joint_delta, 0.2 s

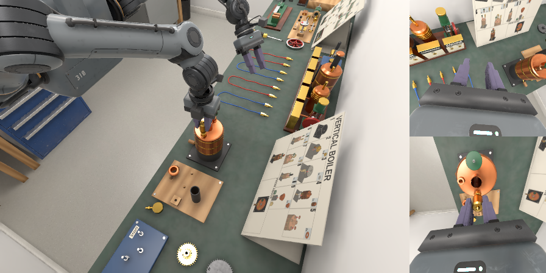R joints 126 3 -125 92 -56 35 -96, 493 -7 230, 0 0 -100, 100 8 0, 24. L joints 122 73 -122 115 -41 -2 -78, 565 306 257, 61 -35 -71, -50 -87 0, 38. Torso joints 524. Base. Camera 701 -378 779, -27 50 -82, 89 45 -2

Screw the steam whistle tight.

R469515544488441475731495 B500500500
